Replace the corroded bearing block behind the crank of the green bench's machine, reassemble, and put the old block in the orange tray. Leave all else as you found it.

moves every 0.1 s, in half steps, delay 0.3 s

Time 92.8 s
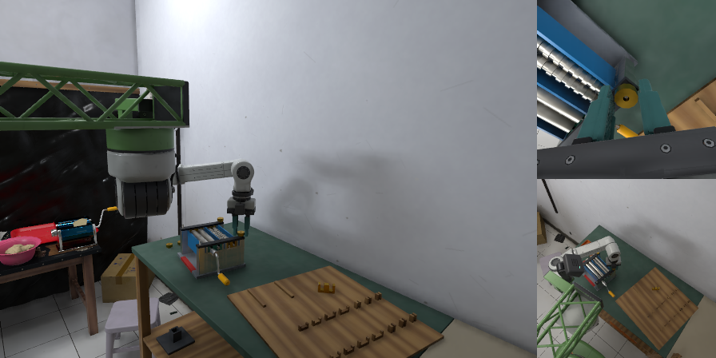C511 R479609526500600500600500491031e398559519

hold
R500500500500492500500
R500500500500456500500
R500500500500416500500
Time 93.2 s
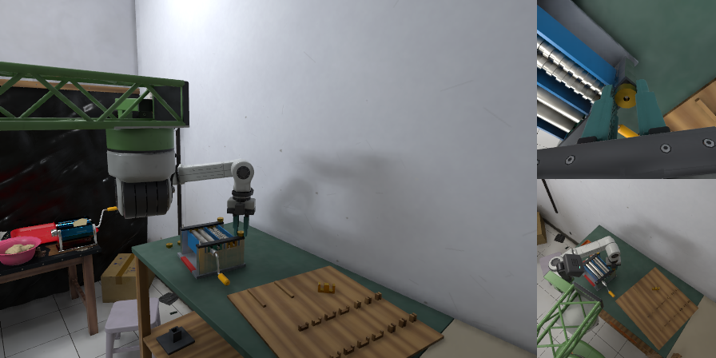C511 R479609526499600500600500491025e398559519

R502498499500398500500
R502498499500394500500
R502498499500394500500e500504500
R502498499500394500500e497476503
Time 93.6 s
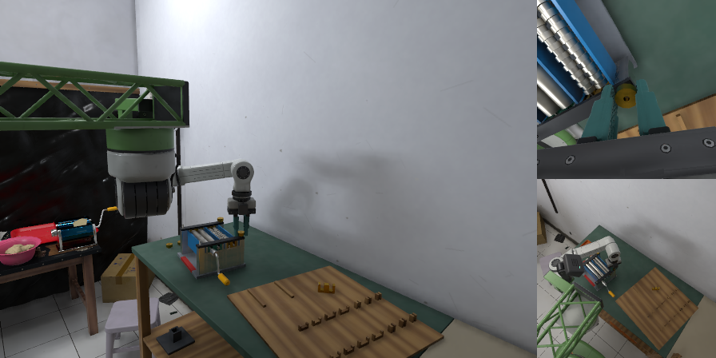C511 R479609526500600499591500541025e398561519

R502498499500394500500
R502498499500394500500e500498500
R502498499500392500500
R502498499500392500500
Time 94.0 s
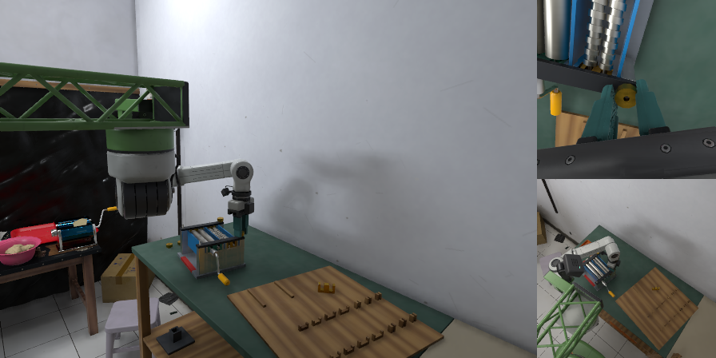C511 R479609526500600500536500593025e398560519

R503498501500394500500e502512499
R503498501500394500500e497480503
R503498501500394500500e499474504
R503498501500394500500
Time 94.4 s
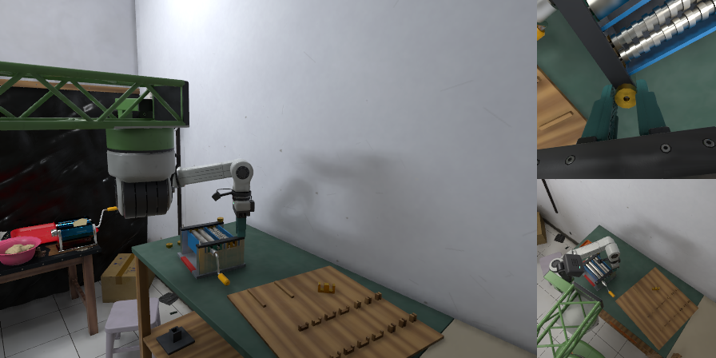C511 R479609526500600500460500591025e398563518

R501498502500392500500e502506499
R501498502500392500500
R501498502500394500500
R503498501500394500500e501494502
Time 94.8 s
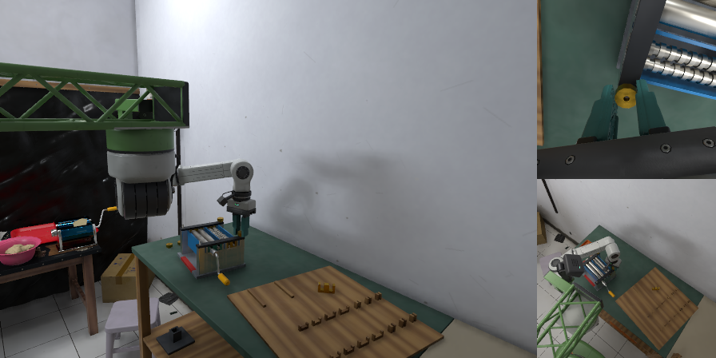C511 R479609526500600500407500536025e398561519

R501498502500392500500e499472504
R501498502500392500500
R501498502500394500500e500502500
R500498500500394500500
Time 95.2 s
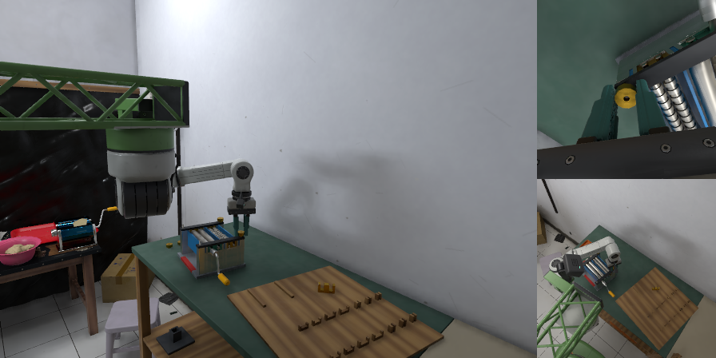C511 R479609526500600500409500460025e398560519

R500498500500394500500
R500498500500400500510e502508499
R500498500500436500506
hold
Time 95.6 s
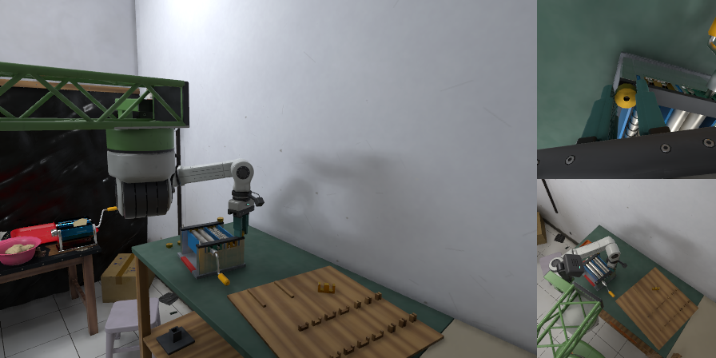C511 R479609526500600500464500407025e398562519

R500498500500496500500
hold
hold
hold
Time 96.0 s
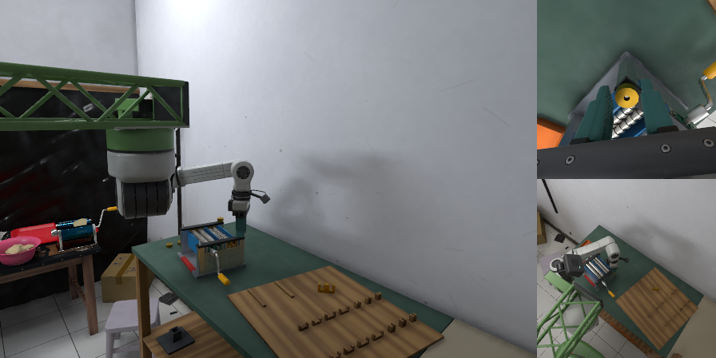C511 R479609526500600500491500400031e398562519

hold
R500500500500546500500
R500500500500590500500
R500500500500608500500e501486502
R500498500500608500500
R500498500500608500500e496486501
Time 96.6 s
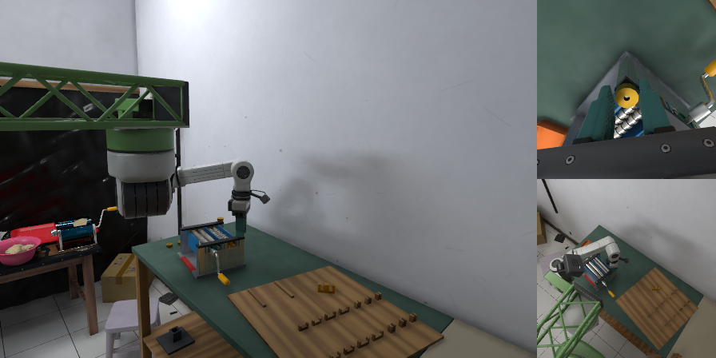C511 R479609526500600500470500405031e398562519

R500500500500610500500
R500500500500610500500
R500500500500610500500
R500498500500608500500
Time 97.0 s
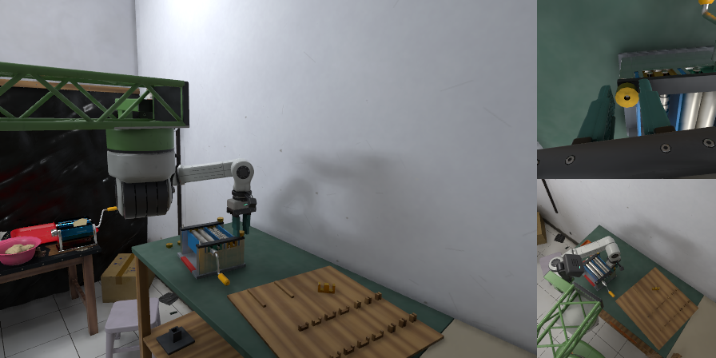C511 R480609526500600500411500455031e398559519

R499498498500608500500
R499500498500610500500
R500500500500610500500
R500500500500610500500
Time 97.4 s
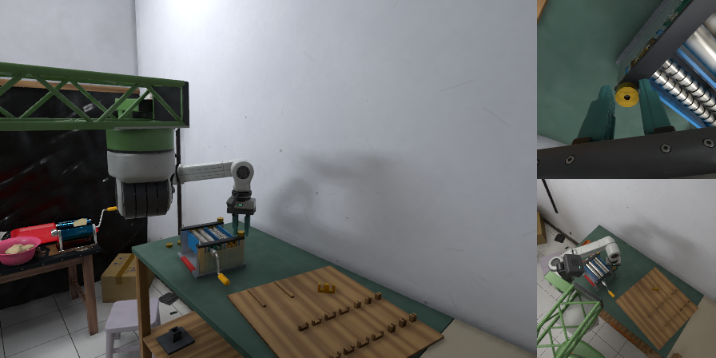C511 R480609526500600500406500533031e398558519

R500500500500610500500e497510499
R500500500502608499500
R500498500502608499500
R499498498500610500500
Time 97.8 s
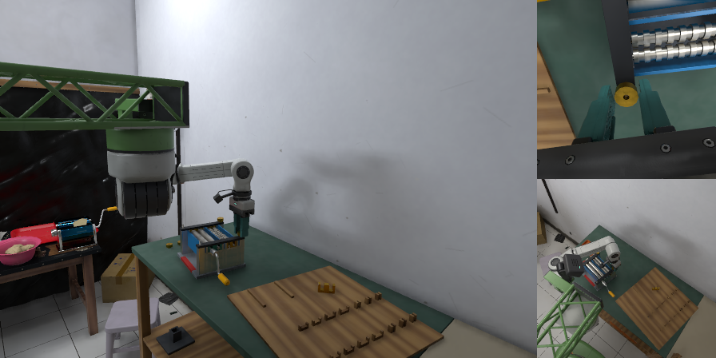C511 R479609526500600500459500591031e398559519

R499500498500610500500
R500500500500608500500
R500498500500608500500
R500498500500610500500e502508499
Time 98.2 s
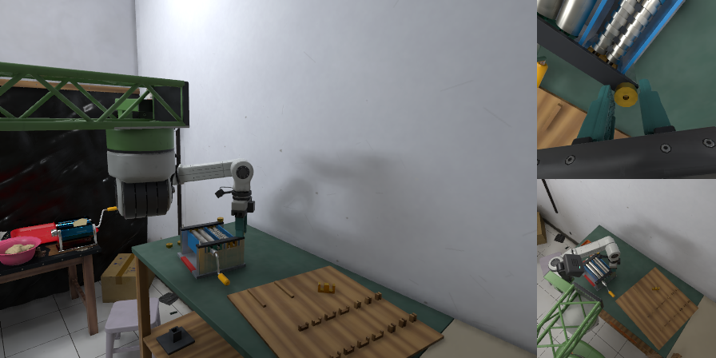C511 R479609526500600500538500593031e398559519

R500500500500610500500
R500500500500610500500
R500500500502610499500
R500500500499608498500
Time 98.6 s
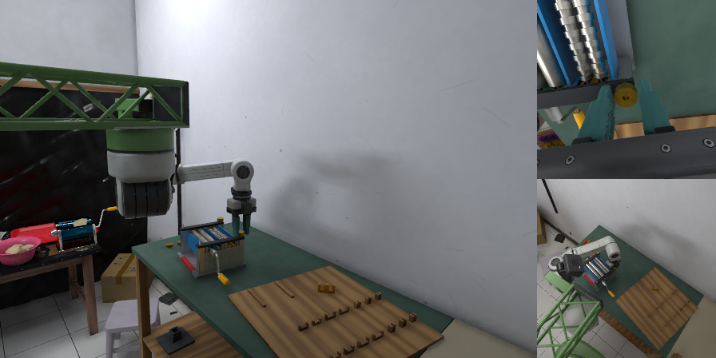C511 R479609526500600499593500537031e398559519

R500498500500602500500
R500498500500564500500
R499500498500524500500
hold
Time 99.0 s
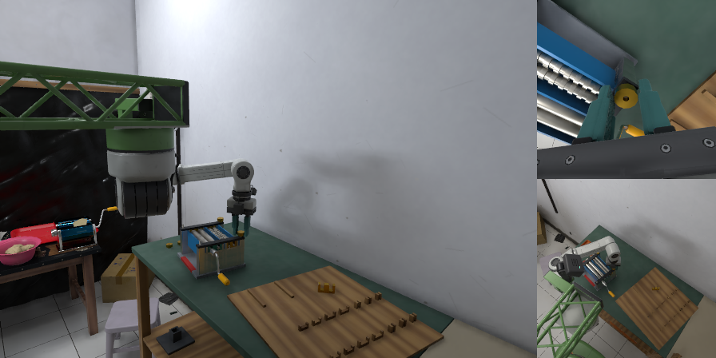C511 R479609526500600499591500460031e398559519

R500500500500500500469
R500498500
hold
hold
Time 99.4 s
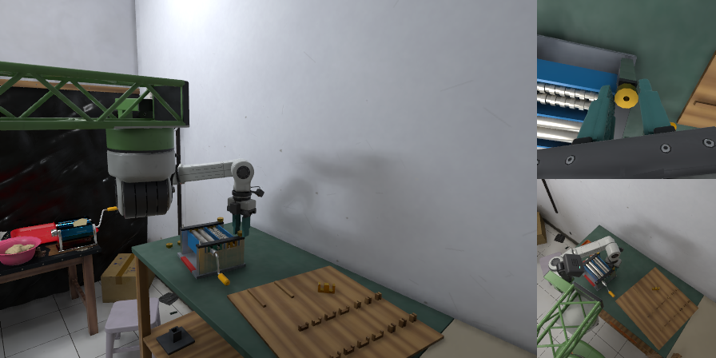C511 R479609526500600500582500442031e398558519

hold
hold
hold
hold
R500500500500492500500
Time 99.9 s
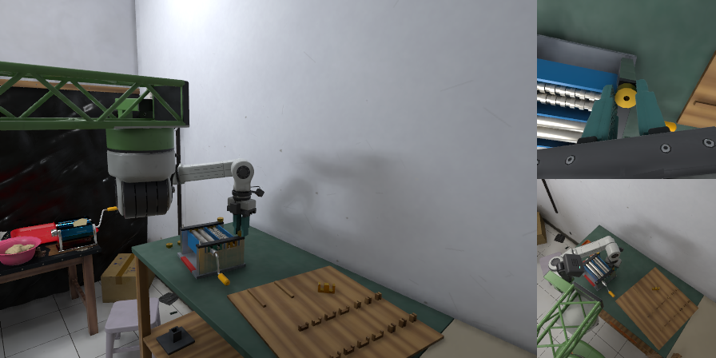C511 R479609526500600500582500443024e398558519

R500500500500456500500
R500500500500416500500
R500500500500394500500
R500498500500390500500e504514499
R502498499500390500500
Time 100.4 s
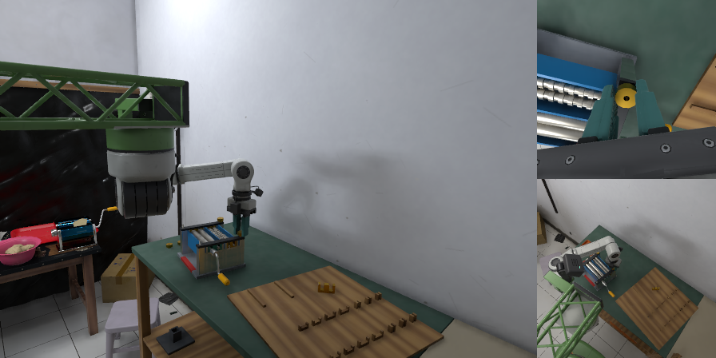C511 R479609526500600499592500462024e398560519

R502498499500392500500e499482503
R502498499500392500500e497472503
R502498499500390500500
R502498499500390500500
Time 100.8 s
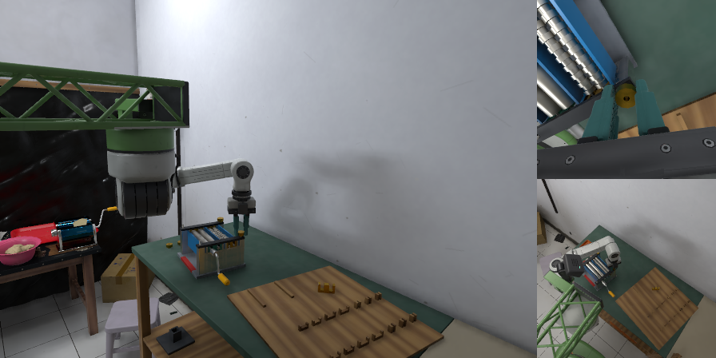C511 R479609526500600500592500540023e398561519

R502498499500390500500e502510499
R502498499500390500500
R502498499500392500500e503498501
R503498501500392500500e501478504
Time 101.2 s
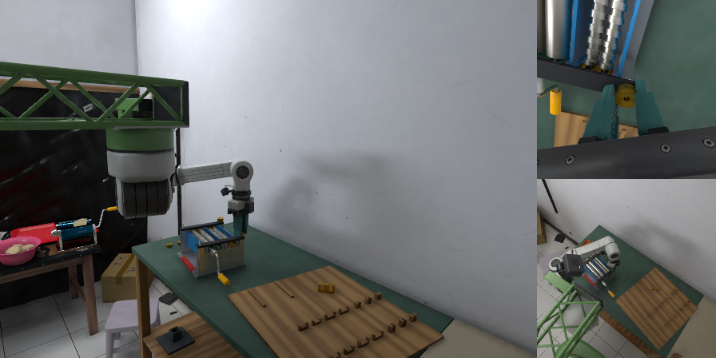C511 R479609526500600500535500594023e398561519

R503498501500390500500e501478504
R503498501500390500500
R503498501500390500500
R503498501500390500500e502512499
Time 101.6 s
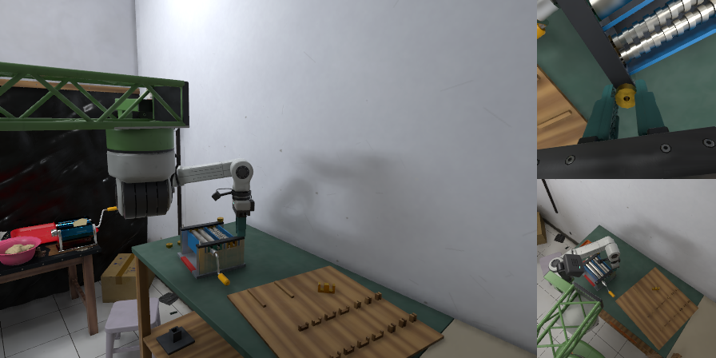C511 R479608526500600500457500590023e398559519

R503498501500390500500
R503498501500390500500e501490502
R501496502500392500500e497474503
R501496502500392500500
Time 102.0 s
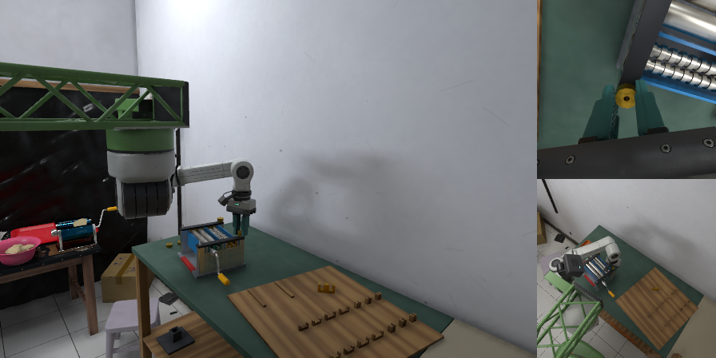C511 R479608526500600500405500531023e398562519

R501496502500390500500e500504500
R500498500500390500500
R500498500500390500500e502508499
R500500500500390500500
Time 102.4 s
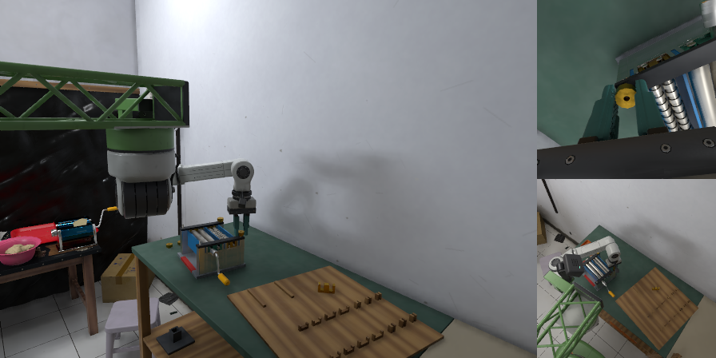C511 R479608526500600500412500453023e398560519

R500498500500398500500
R500496500500436500500
R500492500500476500500
hold
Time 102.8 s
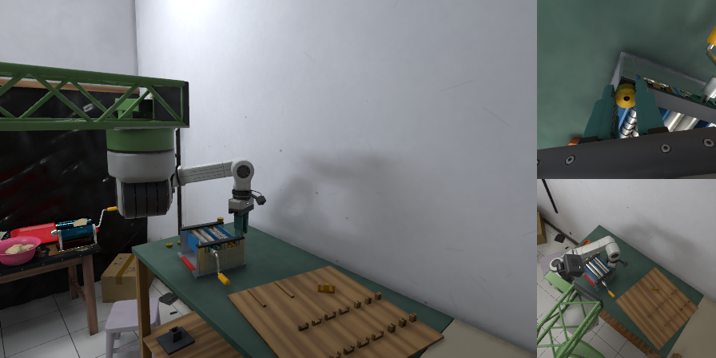C511 R479608526500600500472500404023e399563519

hold
hold
R500482500e499484503
R501466502500504500500e502470506
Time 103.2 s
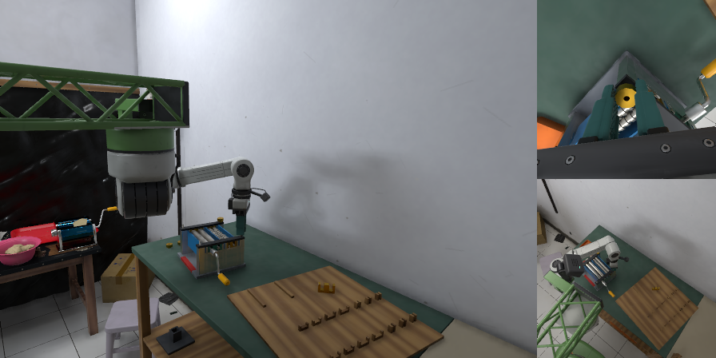C511 R479607526500600500492500400023e399563519

R509466507502526499500
R519480517500552500500
R526496527500576500500
R531508534500594500500
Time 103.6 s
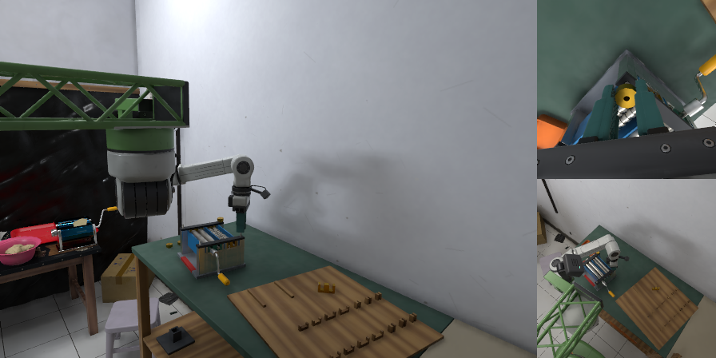C511 R480603526500600500488500401023e399559520

R533520535502602499500
R534530537502602499500
R534542537502602499500
R535550534502602499500e534510505
